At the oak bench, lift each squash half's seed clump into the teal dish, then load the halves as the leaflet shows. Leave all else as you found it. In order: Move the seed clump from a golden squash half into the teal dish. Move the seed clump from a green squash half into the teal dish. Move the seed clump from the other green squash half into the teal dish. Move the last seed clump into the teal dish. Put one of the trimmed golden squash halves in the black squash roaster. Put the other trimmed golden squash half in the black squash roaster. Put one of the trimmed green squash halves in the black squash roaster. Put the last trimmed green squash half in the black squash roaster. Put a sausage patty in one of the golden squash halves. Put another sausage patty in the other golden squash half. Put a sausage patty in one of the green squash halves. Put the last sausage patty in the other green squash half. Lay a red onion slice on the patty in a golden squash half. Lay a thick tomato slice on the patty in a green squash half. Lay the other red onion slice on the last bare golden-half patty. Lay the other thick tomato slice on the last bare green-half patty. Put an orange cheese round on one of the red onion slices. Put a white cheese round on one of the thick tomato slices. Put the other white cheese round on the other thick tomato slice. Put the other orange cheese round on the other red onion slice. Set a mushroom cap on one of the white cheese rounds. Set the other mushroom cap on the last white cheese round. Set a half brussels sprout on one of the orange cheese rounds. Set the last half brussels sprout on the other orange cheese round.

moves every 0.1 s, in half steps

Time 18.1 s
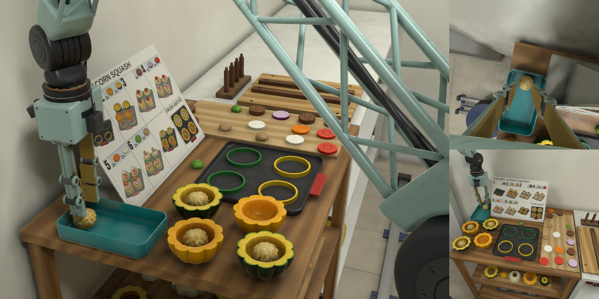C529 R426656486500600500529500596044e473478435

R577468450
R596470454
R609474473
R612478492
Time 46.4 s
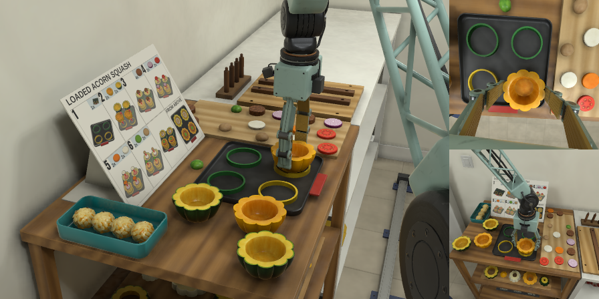C529 R543661548500600500543500590112e549485474

hold
hold
hold
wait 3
R500482500
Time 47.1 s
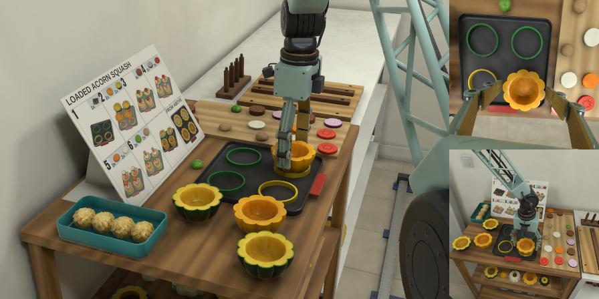C529 R543661548500600500543500590125e549485474

R498462500
R497438493500504500500
R492426482498508500500
R483422455498512500500
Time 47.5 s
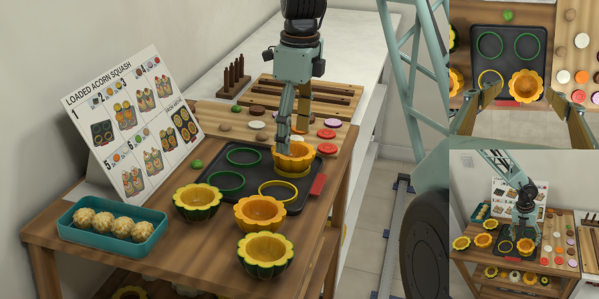C529 R542648546500600501547500588125e549477468

R473428428498516500500
R463446408500522500500
R459464399498524500500
R457482392496526499500
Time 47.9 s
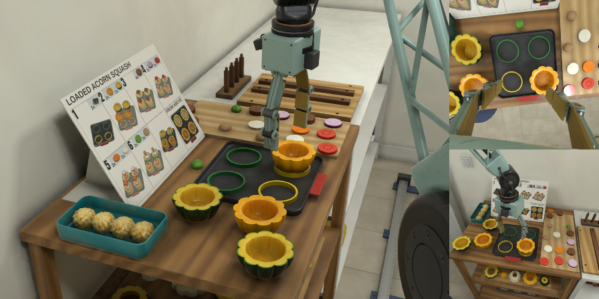C529 R534638527500600502560498580125e545462454

R457492392496526501500
R457498392496526501500
R458504392496526501500
R458514392496526501500
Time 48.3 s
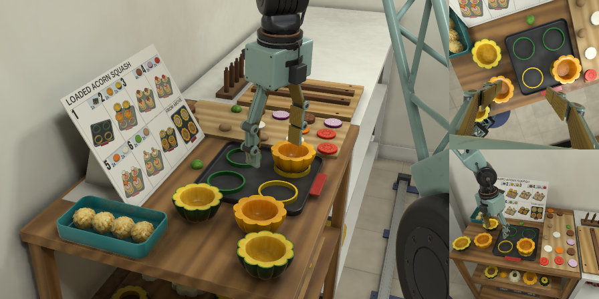C529 R526638505500600502574498567125e539453443

R458524394494524501500
R464536406496520501500
R468550423496514501500
R481556449496508501500
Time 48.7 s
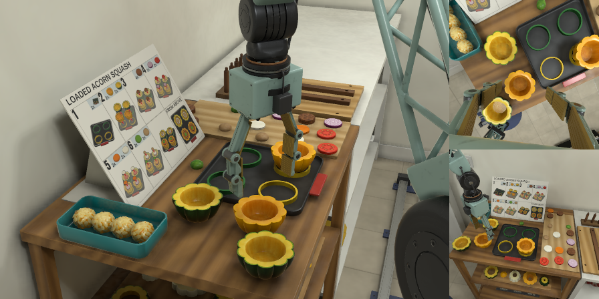C529 R519646487501600502582498557125e532452440

R490552473496504501500
R498538489
R498524498
hold
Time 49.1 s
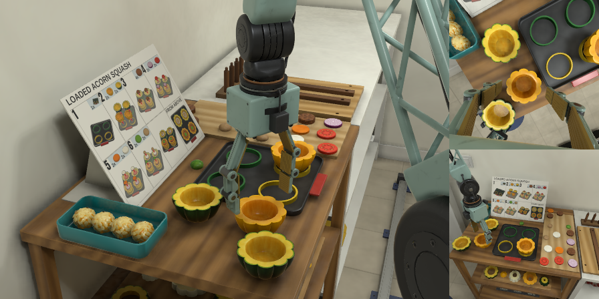C529 R518653485500600500583499556125e529457445

R500502500
hold
hold
R500514500
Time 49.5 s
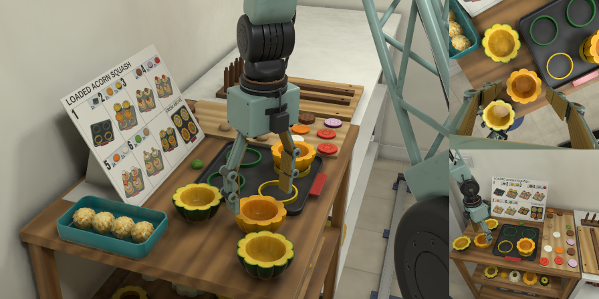C529 R518653485500600500583500556125e529457446

R498526500
R498538500
R498536500
R500530500
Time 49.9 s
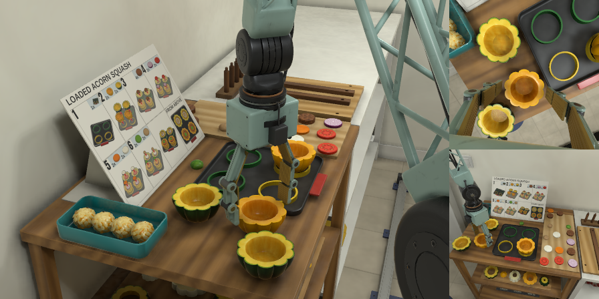C529 R518660485500600500583500556125e528462450

R500522500
R500512500
R500508500
hold
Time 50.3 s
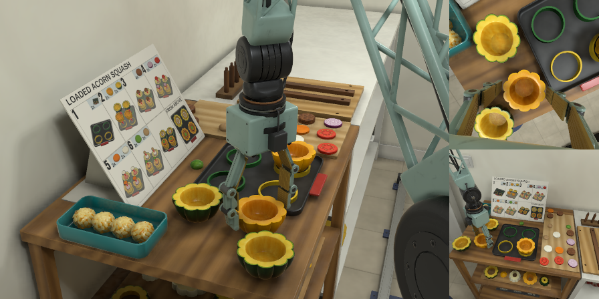C529 R518663485500600500583500556125e527465453

hold
R500500500500500500483
hold
hold
hold
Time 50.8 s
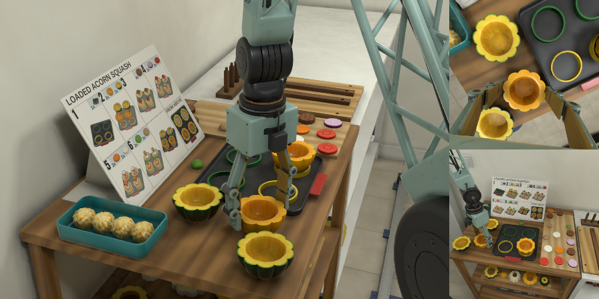C529 R518663485500600500583500556111e527465453

hold
hold
R500500500500500500496
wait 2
R500488500
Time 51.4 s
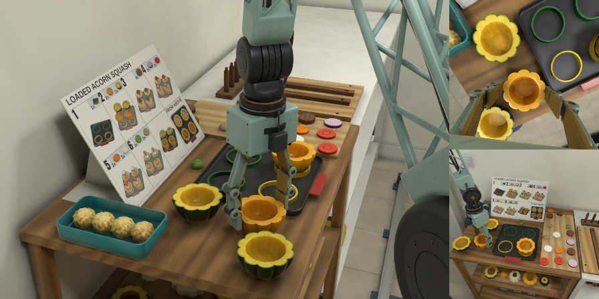C529 R518663485500600500583500556111e527465453

R500474502
R503452507
R507436516
R516428536
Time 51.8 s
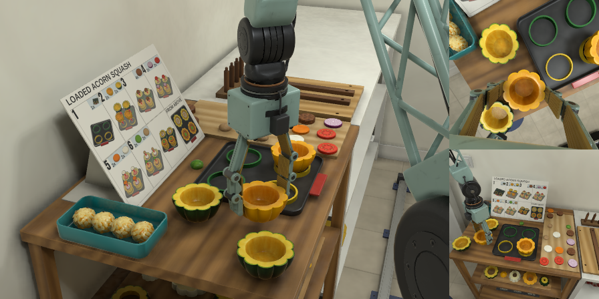C529 R519652487500600500583500556111e529459447

R524434559
R532452579
R535470590
R538494595
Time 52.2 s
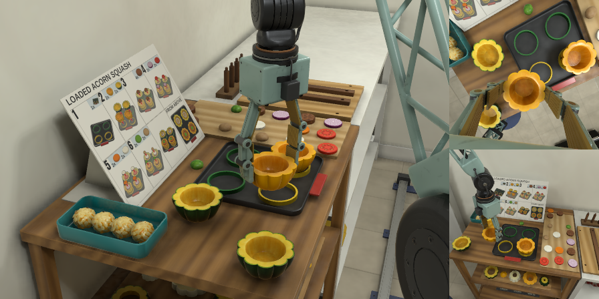C529 R525643503500600498583501556111e537456446

R537514590
R530538574
R521556554
R512562529
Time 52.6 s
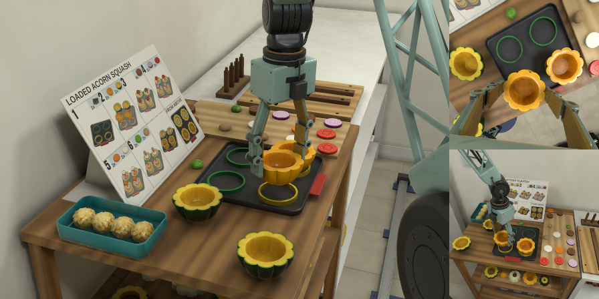C529 R531652517500600498583501556111e541465457

R505556513
R502542502
R498530498
R498518498
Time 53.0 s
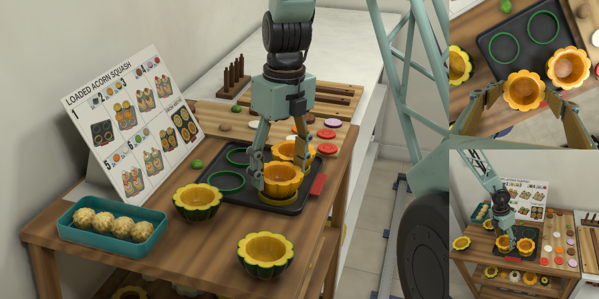C529 R531660518500600500583500556111e540471462

R498508498
R500504500
R500500500
hold
hold
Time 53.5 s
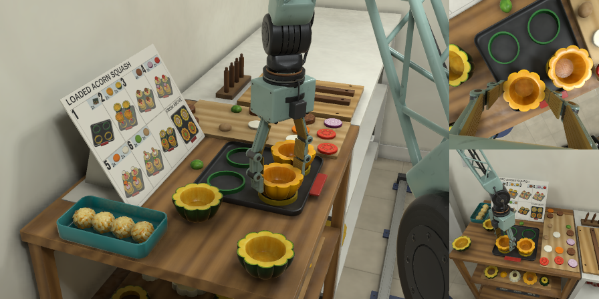C529 R531661518500600500583500556111e540472463

R500500500500500500513
hold
hold
hold
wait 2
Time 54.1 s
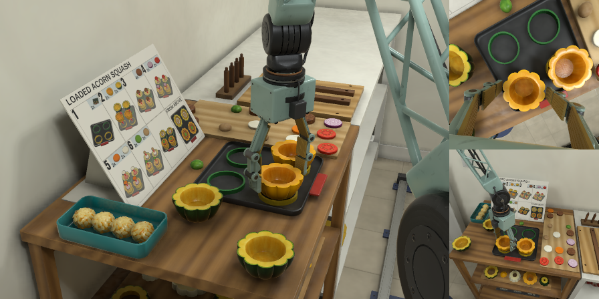C529 R531661518500600500583500556124e540472463

R500484500
R500464498
R498438491
R496424481
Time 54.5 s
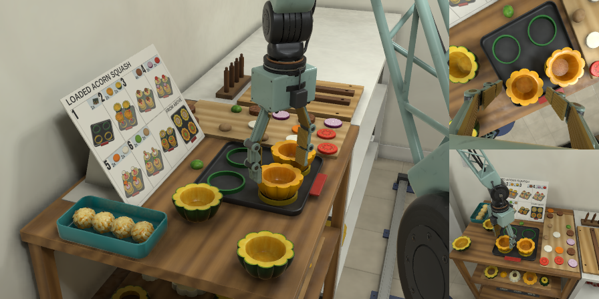C529 R531652517500600501583500556124e541467459

R492422455
R487428429
R482446408
R480464395
